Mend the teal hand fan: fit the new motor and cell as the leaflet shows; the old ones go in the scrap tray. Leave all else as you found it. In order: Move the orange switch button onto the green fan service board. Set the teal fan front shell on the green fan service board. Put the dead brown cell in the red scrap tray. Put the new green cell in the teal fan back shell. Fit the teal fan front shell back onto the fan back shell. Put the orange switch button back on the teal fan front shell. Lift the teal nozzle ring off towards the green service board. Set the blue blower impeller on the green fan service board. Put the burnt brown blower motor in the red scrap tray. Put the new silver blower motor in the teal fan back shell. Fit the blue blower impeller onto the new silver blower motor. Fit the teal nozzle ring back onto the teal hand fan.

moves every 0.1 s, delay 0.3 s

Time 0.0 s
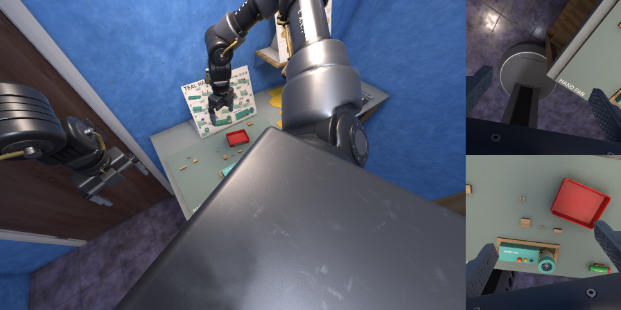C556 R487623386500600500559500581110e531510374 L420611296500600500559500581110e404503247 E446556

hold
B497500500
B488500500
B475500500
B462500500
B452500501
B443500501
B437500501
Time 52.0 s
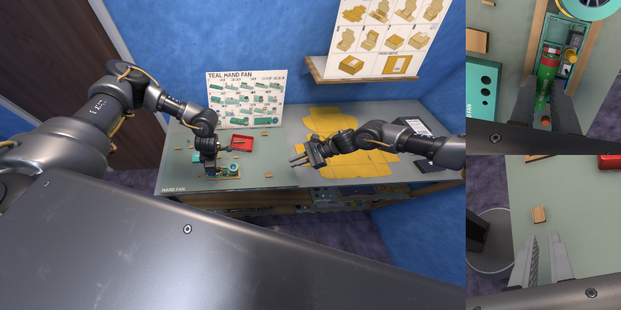C559 R562652330430571496495500600013e632564283 L475670332500600500506500400017e426568347 E515559

hold
hold
L500502500500500500510
L500502500500500500505
hold
hold
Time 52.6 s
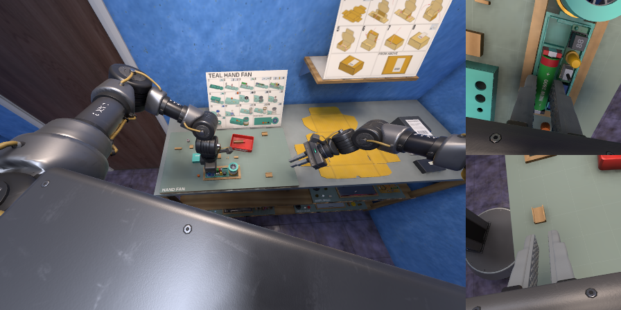C559 R562652330430571496495500600013e632564283 L475672332500600500506500400017e426569347 E515559

L500499501
L500494501
L500488500
L500488500
L500493499
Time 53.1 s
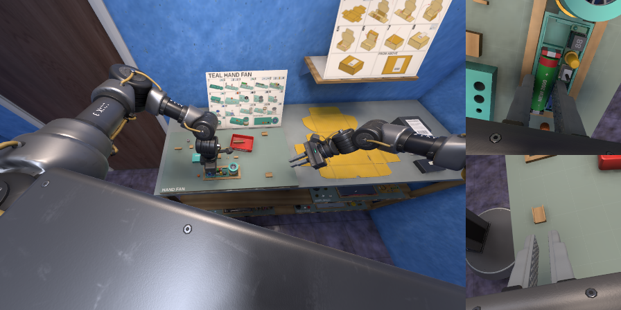C559 R562652330430571496495500600013e632564283 L475672332500600500506500400022e426569347 E515559

hold
L500499500
L500500500500500500478
L500500500
hold
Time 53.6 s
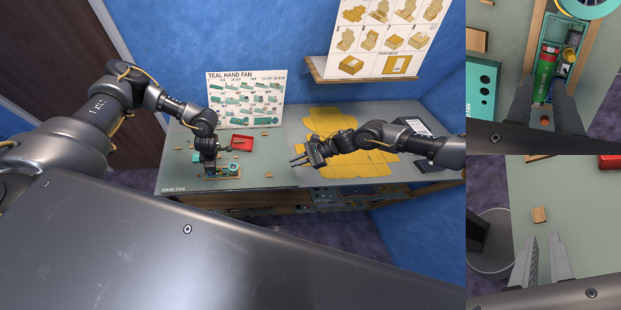C559 R562652330430571496495500600013e632564283 L475668332500600500506500400022e425567347 E515559

hold
hold
hold
hold
L500503500
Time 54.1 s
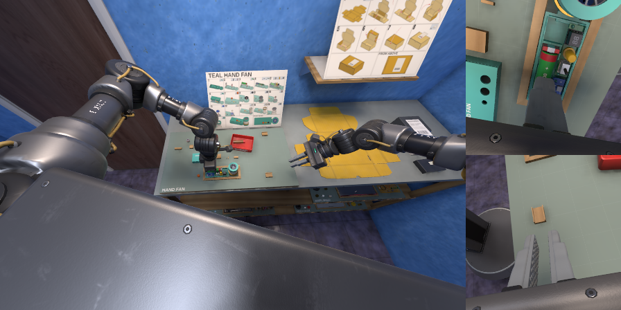C559 R562652330430571496495500600013e632564283 L475668332500600500506500400000e425567347 E515559

L500506500
L500509500
L500510500
L500512500
L500514500
L500515500
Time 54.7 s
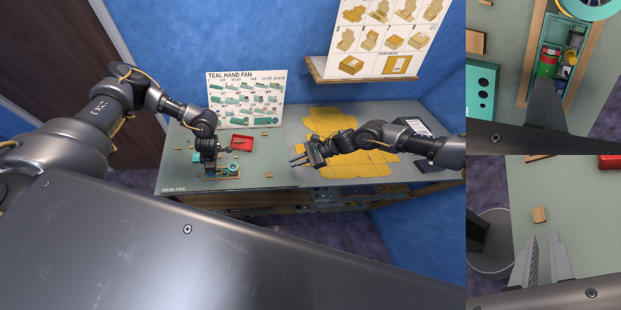C559 R562652330430571496495500600013e632564284 L475670332500600501506501400000e426568347 E515559

hold
hold
L500500500
L498486502
L491476512e486476503
L481475523500500499540
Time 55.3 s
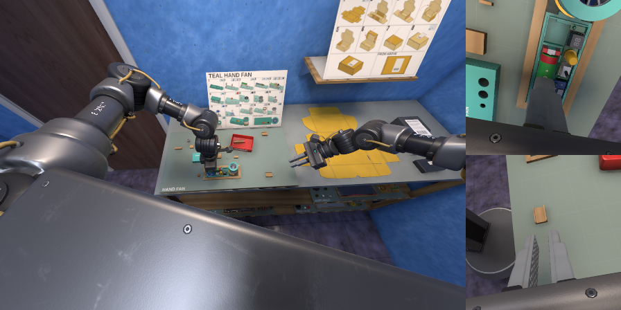C559 R562652330430571496495500600013e632564284 L475670332500600501506501400000e426568348 E515559

L472487534500500500540
L468499540500500500540
L474510534500500500540
L483515523500500500530
L493512510
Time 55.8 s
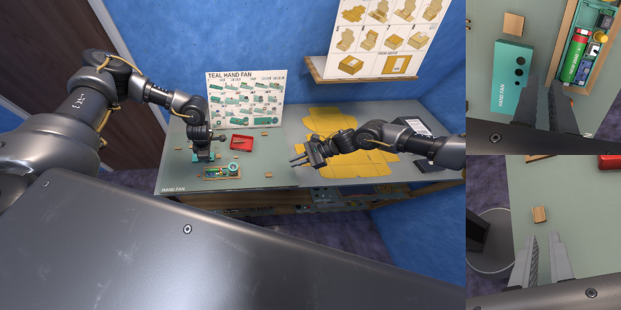C559 R562651330430571497495500600013e632564284 L465662345500600500506500400027e414560347 E515559

hold
hold
hold
hold
L500506500
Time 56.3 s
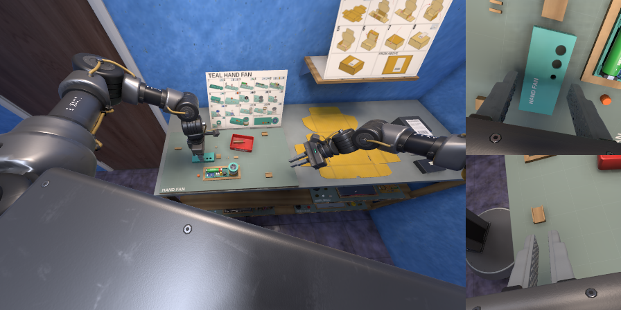C559 R562652330430571496495500600013e632564283 L460667350500600500506500400057e411562345 E515559

L501512500500499500500
L501516499
L500516499
L500513500
L500509500e503504500
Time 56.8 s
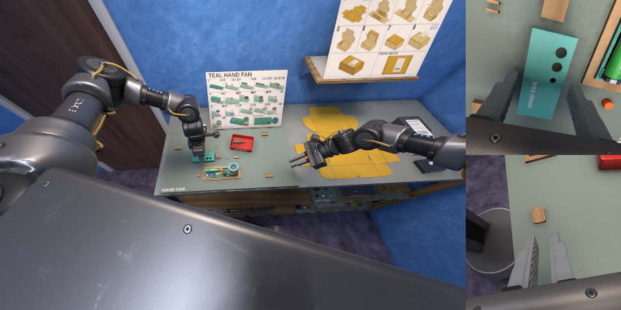C559 R562652330430571496495500600013e632564283 L461670350500600500507500400057e412565345 E515559

L500505500e503499501
Le500500500
hold
L500500499500500500478
hold
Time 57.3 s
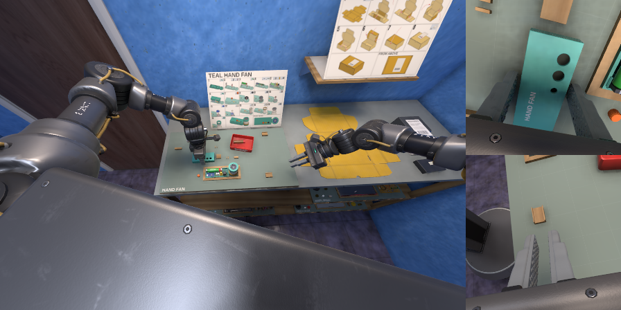C559 R562652330430571496495500600013e632564283 L461675350500600500507500400057e413567344 E515559

L500500500
hold
hold
hold
hold
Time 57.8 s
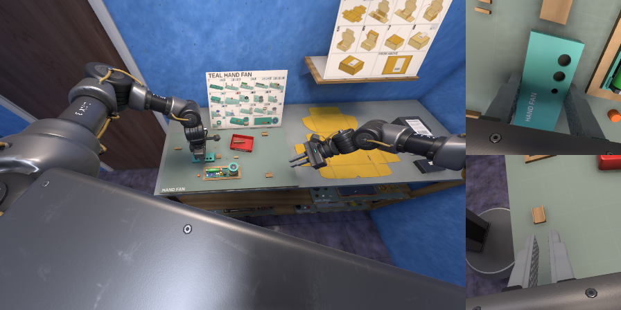C559 R562652330430571496495500600013e632564283 L461675350500600500507500400047e413567344 E515559

hold
L500497500
L501493499
L505482494
L511473486
L520471475
L528477467e522490507
L532487463e532495508
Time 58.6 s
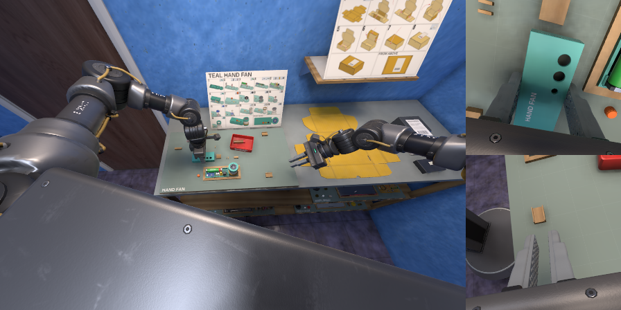C559 R562652330430571496495500600013e632564283 L462670348500600500507500400047e413564345 E515559

L531496464499501500500
L523505472
L513510483
L505509493
L501504498
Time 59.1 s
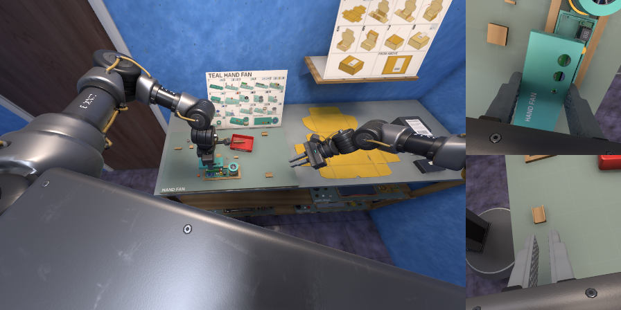C559 R562652330430571496495500600013e632564283 L476662332500600500506500400047e426563348 E515559

hold
hold
hold
L500506500
L500512500
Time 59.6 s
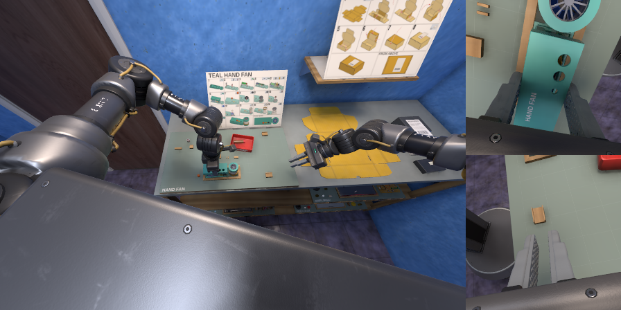C559 R562652330430571496495500600013e632564283 L478665329500600500506500400047e429565348 E515559

L501513500
L503510500
L503511500
L502512500
L500508500
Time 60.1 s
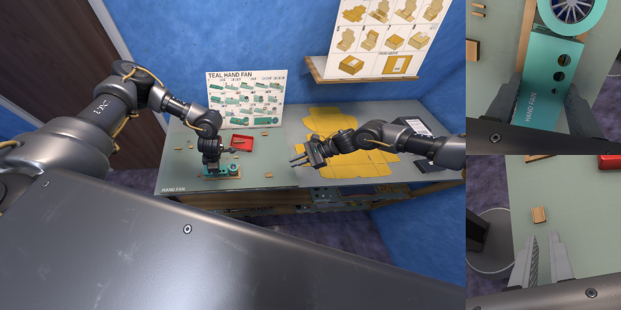C559 R562652330430571496495500600013e632564283 L479669329500600500506500400047e429568347 E515559

hold
hold
L500502500500500500510
L500502500500500500508
hold
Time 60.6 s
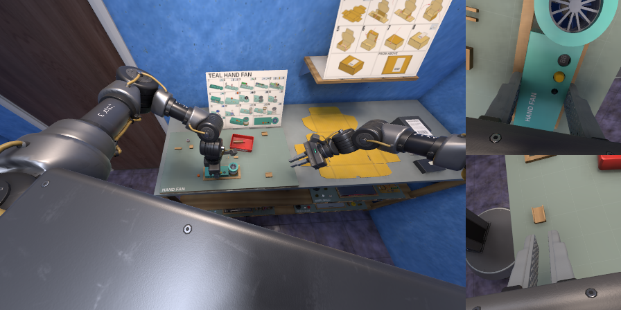C559 R562652330430571496495500600013e632564283 L479672330500600500506500400047e430571347 E515559

hold
L500498500
L500491500
L500484500
L500485498
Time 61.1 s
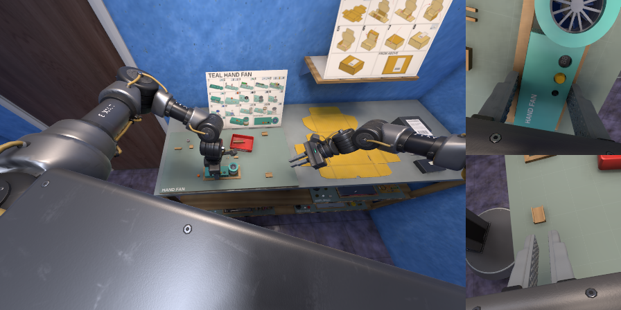C559 R562652330430571496495500600013e632564283 L479673329500600500506500400055e430571346 E515559

L500491497
L500497497
hold
hold
L500500500500500500473
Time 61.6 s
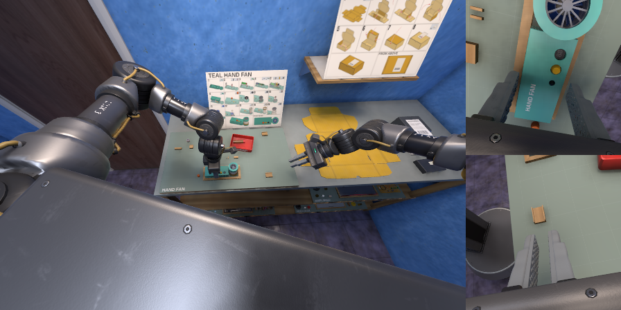C559 R562652330430571496495500600013e632564283 L479667329500600500506500400055e429568347 E515559

hold
hold
hold
hold
L500503500
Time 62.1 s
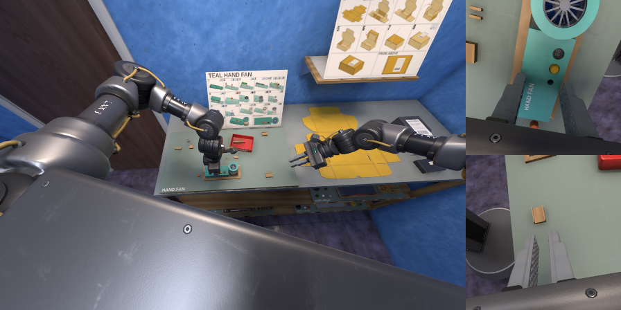C559 R562652330430571496495500600013e632564283 L479667329500600500506500400028e430568347 E515559

L500506500
L500509500
L500510500
L500514500
L500516500
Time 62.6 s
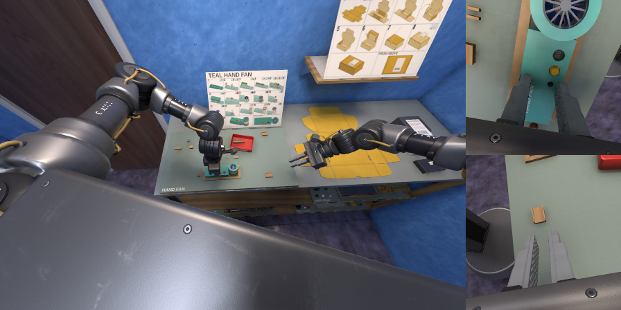C559 R562652330430571496495500600013e632564283 L479669329500600500506500400028e430569347 E515559

L500516500e503509498
Le503509498
hold
hold
hold
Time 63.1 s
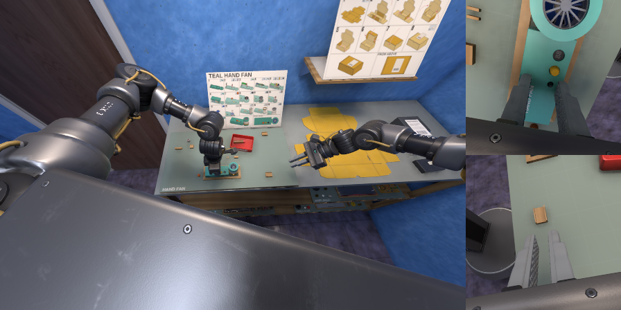C559 R562652331430571497495500600013e632564284 L480669330500600500506500400028e430569348 E515559

L499503500
L497490500
L485481498
L470479496500500500495
L454491492e456488495
L448504492e450499489
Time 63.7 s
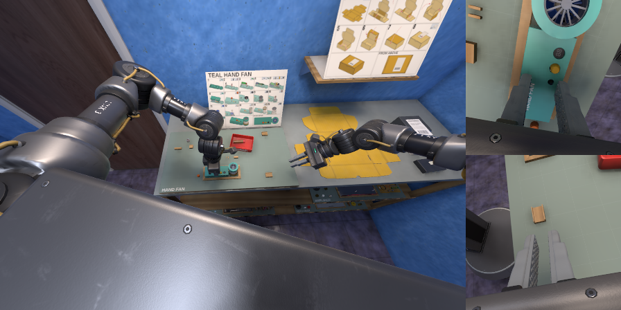C559 R562652330430571496495500600013e631564282 L477665328500600500506500400028e427566347 E515559

L459515494e460508488
L475518498
L490513500
hold
hold
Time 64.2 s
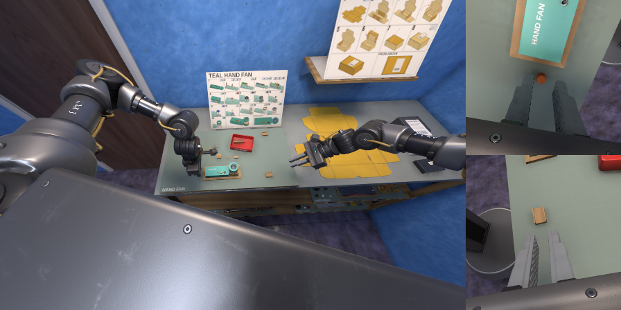C559 R563652330430571496495500600013e633564283 L458668326500600500506500400023e409566343 E515559

hold
L499500500
L499503500
L500509500
L501513500
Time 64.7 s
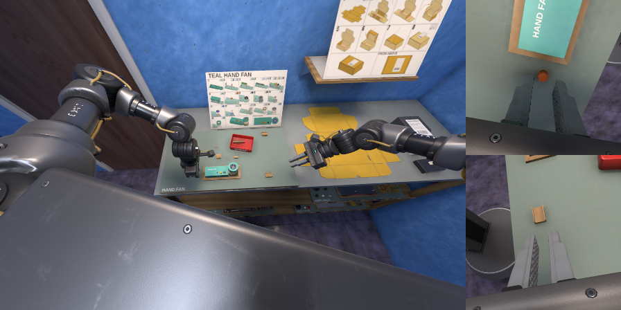C559 R562652330430571496495500600013e632564283 L457669326500600500506500400023e407567343 E515559

L501513499
L500510500
L500508500
L500506500
hold
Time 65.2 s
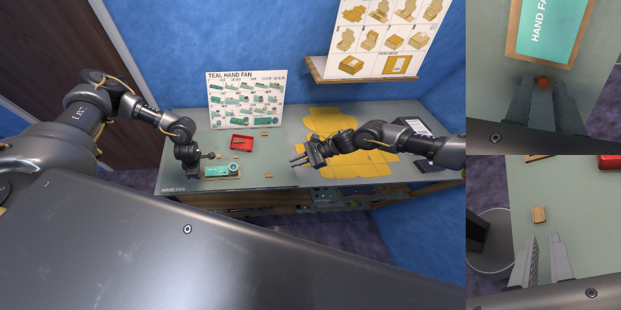C559 R562652330430571496495500600013e632564283 L457674326500600500506500400023e407571342 E515559

hold
hold
L500500500501500500477
hold
L500500499500500500500
hold
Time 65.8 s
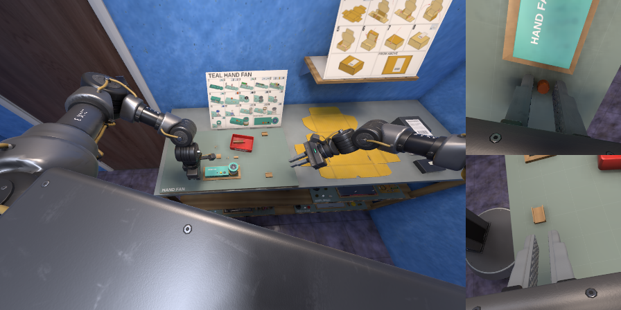C559 R562652330430571496495500600013e632564283 L457675326500600500506500400023e408572342 E515559

L500500500
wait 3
L500498500
L501493500
L506483500
L514474500
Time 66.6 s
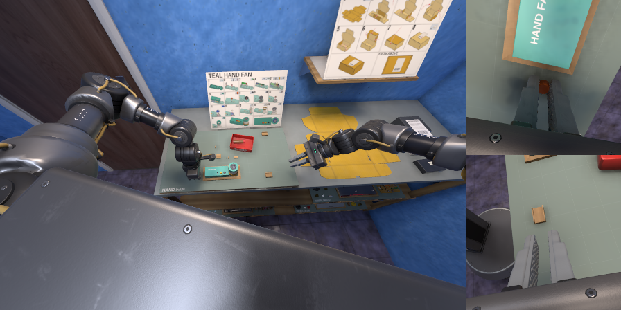C559 R562652330430571496495500600013e632564283 L457676326500600500506500400012e408572342 E515559

L527471501e528479513
L537475502
L543483502
L543492501
L532501501
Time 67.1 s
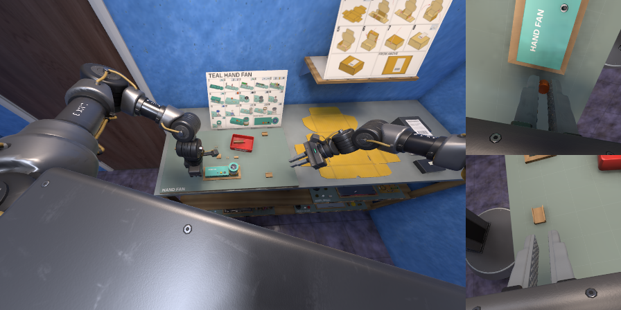C559 R562652330430571496495500600013e632564283 L464665326500600500506500400012e418564346 E515559

L517507501
L506507500
L502503500
hold
hold
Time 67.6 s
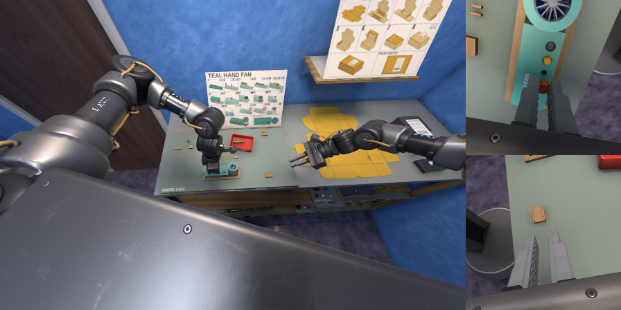C559 R562652330430571496495500600013e631564283 L480664327500600500506500400012e431565348 E515559

L500500500
L500502500
L500507500
L500510500
L500511500
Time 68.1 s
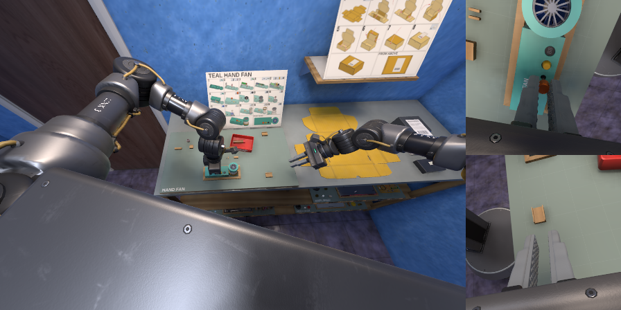C559 R562652330430571496495500600013e632564283 L480664327500600500506500400012e431566348 E515559

L500510500
L500510500
L500509500
hold
hold
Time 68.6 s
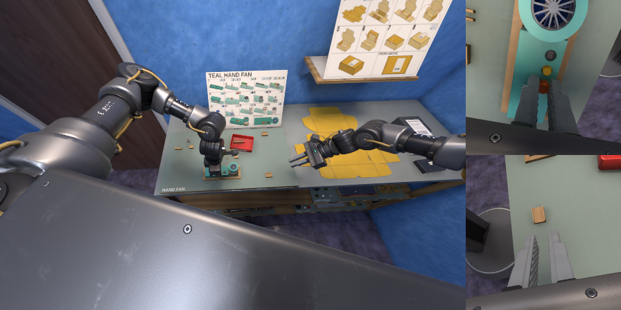C559 R562652330430571496495500600013e632564283 L480668327500600500506500400012e431569347 E515559

hold
hold
hold
L500505500
L500502500499500500510
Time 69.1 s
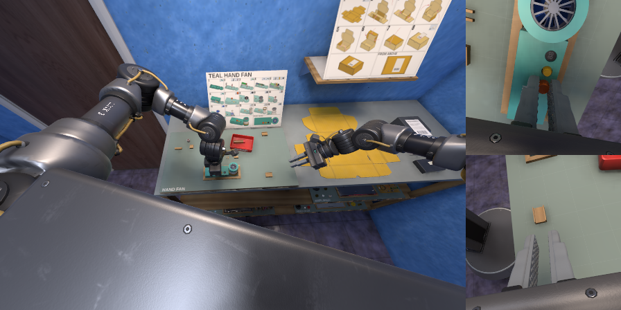C559 R562652330430571496495500600013e632564284 L480669327500600501506501400012e431569348 E515559

hold
hold
hold
L500499499
L500493499
L500487500e500487503
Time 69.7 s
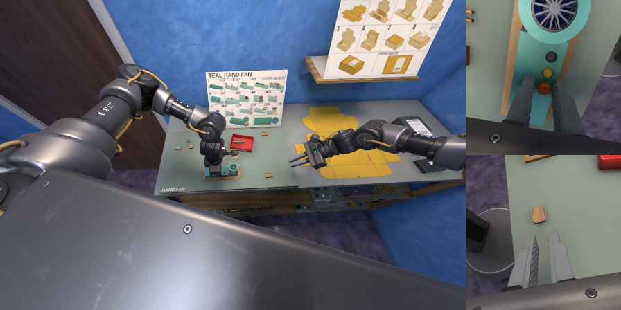C559 R562652330430571496495500600013e632564283 L480669327500600500506500400022e431569347 E515559

R500500500 L498488501
L497493500
L497498499
hold
hold
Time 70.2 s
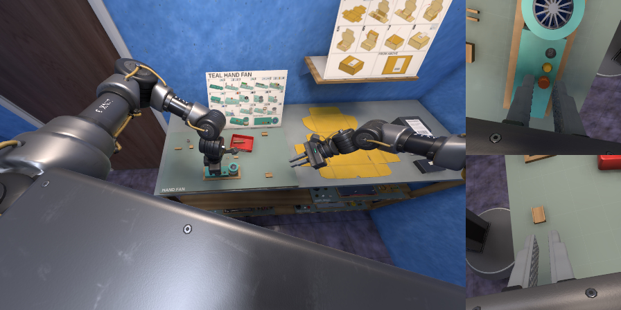C559 R562652330430571496495500600013e632564283 L480665327500600500506500400022e431566348 E515559

L500500500500500500478
hold
hold
hold
hold
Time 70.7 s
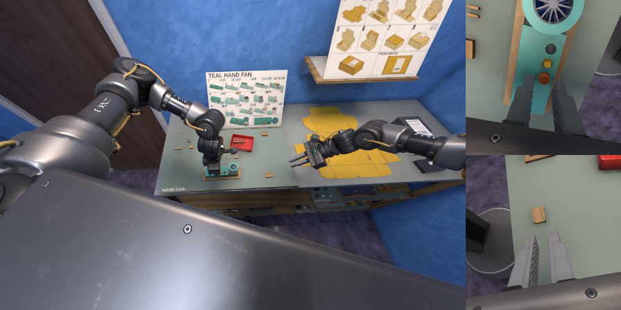C559 R562652330430571496495500600013e632564283 L479665327500600500506500400012e431566348 E515559

hold
L500502500
L500505500
L500508500
L500510500
L500511500
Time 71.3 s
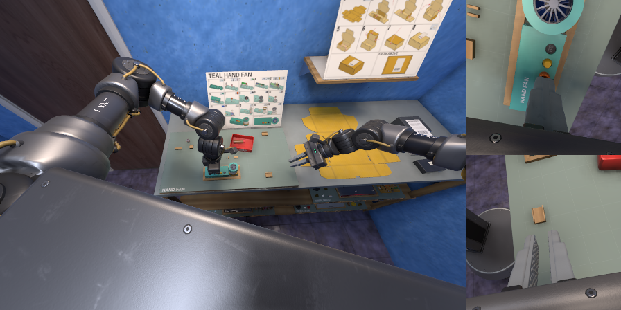C559 R562652330430571496495500600013e632564283 L479665327500600500506500400000e431566348 E515559

L500514500
L499516500
hold
hold
hold
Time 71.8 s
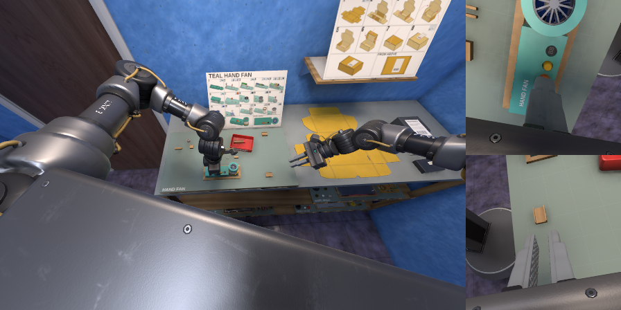C559 R562652331430571497495500600013e632565284 L480667328500600501506501400000e431568349 E515559

hold
R491500503500500500517 L499505500
R480500503500500499535e493499509 L500495500499500499500
R464499502500500495500e485496517 L503491501500500494500
R454497500500500491540 L506489501501500488534
R446496498501500488530 L507491501501500483500
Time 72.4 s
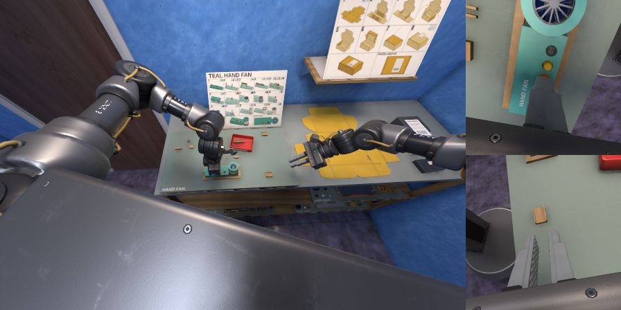C559 R560652330430571497495499600015e630564285 L479666327500600500506500400000e430567348 E515559

R445496499501500485500 L507494501501500481500
R447496501501500483500 L509496503501500480500
R451497501501500482500e443481538 L510496504501500480500
R454498500501500481500 L510496504501500479500
R456498500501500480500 L509496502501500479500e456515476
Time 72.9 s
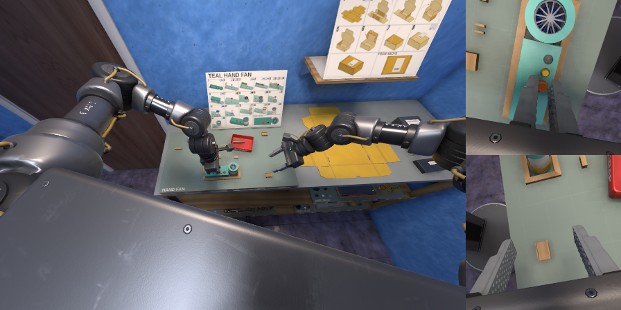C559 R536650331445583497495500600066e614561299 L483662328524597501506500400027e411570344 E515559

R457498500501500480500 L509496502501500479500e461516475
R459499500502500480500 L509497502502500479500e467516476
R462503500501500481500 L508499503502500481500e474517477
R465506500501500482500 L507501503501500484500
R475510500501500486500 L505510502501500490500
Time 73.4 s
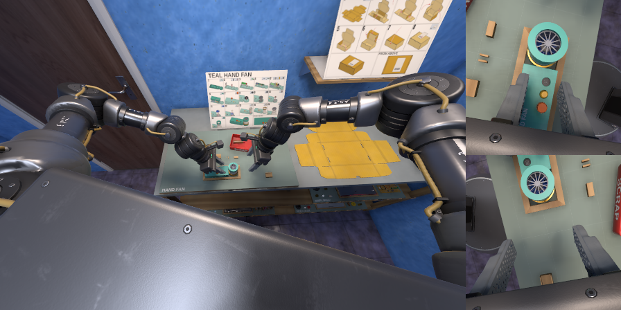C559 R513649330475597499495500600066e577552314 L488660329556583503506499400034e391577332 E515559

R484513499501500491500 L503519500500500495500
R495509500500500495500 L502518499
R499504500 L502512500
L501509500
L499510499
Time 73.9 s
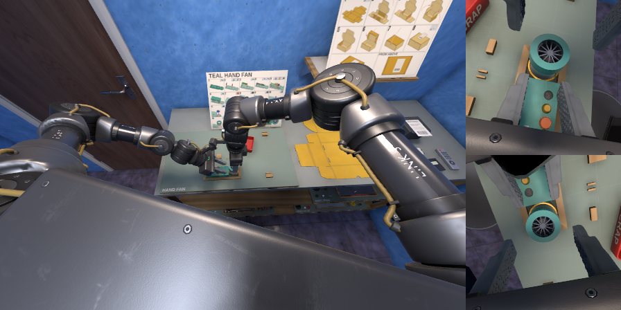C559 R500654330500600500495500600066e550553314 L490666330571571504506500400034e387585326 E515559

L498512499
L497515499
L497516499
L496516499
hold
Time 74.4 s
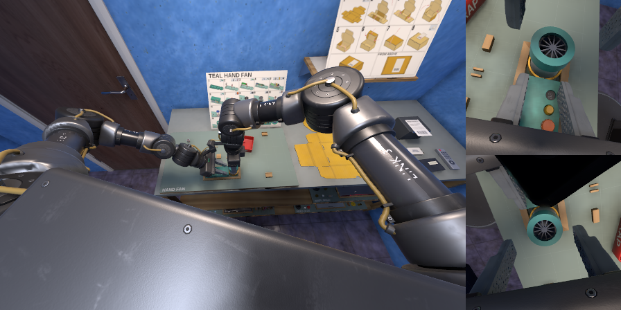C559 R499654331501600500494500600066e549553315 L491668331572569504506500400034e387587326 E515559

hold
hold
hold
hold
R501501504
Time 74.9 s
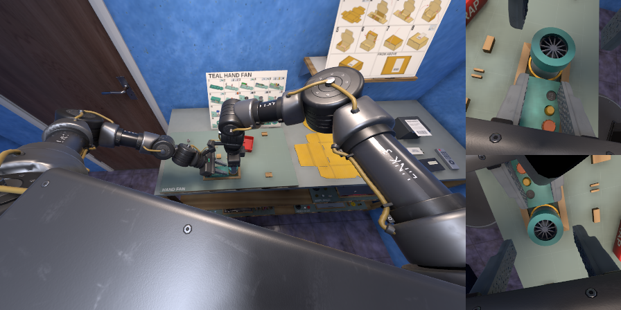C559 R499654331500600500494500600066e548553315 L490668331573568505506500400034e386587326 E515559

hold
R500501504
hold
hold
hold
R500510501500500500490e502511499
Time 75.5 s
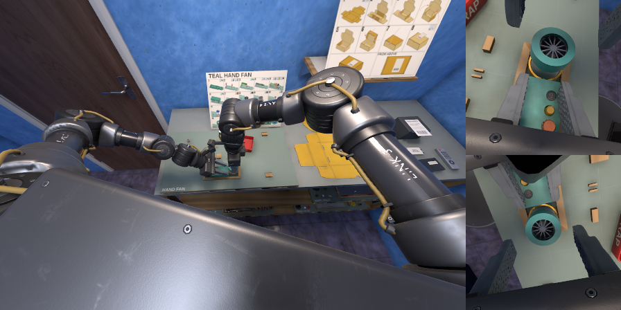C559 R499654332500600500494500600066e548553315 L490668331573568505506500400034e386587326 E515559

R500518501e503521498
R501522502
R500518503
R500514502
R499509501
R500505502
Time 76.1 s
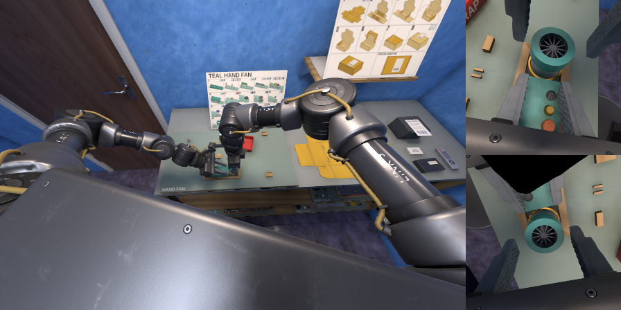C559 R500660331501600500495500600056e548561314 L490668331573568505506500400034e386587325 E515559

hold
hold
R500501502500500500478
hold
hold
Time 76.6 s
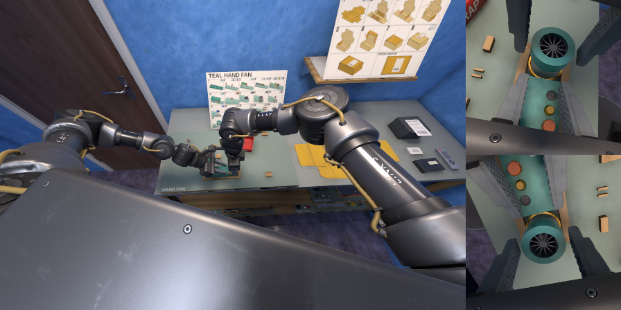C559 R499664331500600500494500600056e548562314 L490668331573568505506500400034e386587325 E515559

hold
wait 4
R500497501
R500493501
R500489502
R500490502
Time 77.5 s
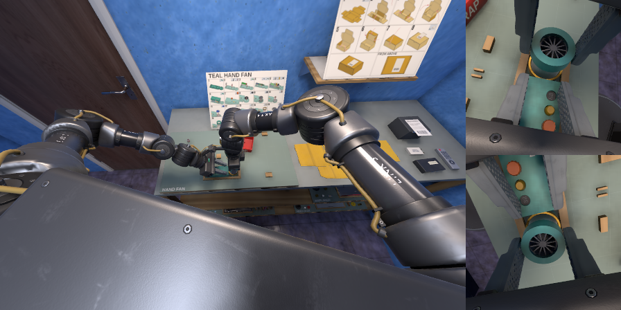C559 R499663331501600501494499600045e548562313 L490667331573568505506500400034e386587325 E515559

R500495502
hold
hold
hold
hold
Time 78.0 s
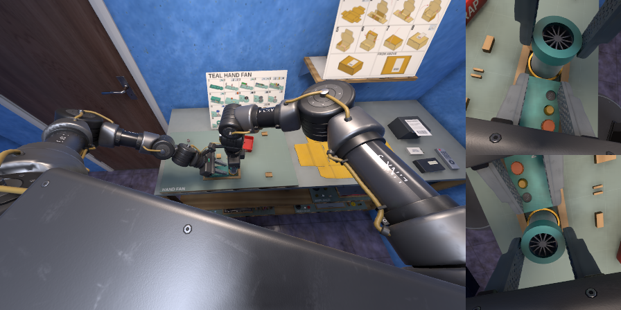C559 R499659331500600501494499600045e549560314 L490668331573568505506500400034e386587326 E515559

R500496501 L497513499
R500489501 L497511499
R500480502
R502474502 L498510499
R508475502
R517482502
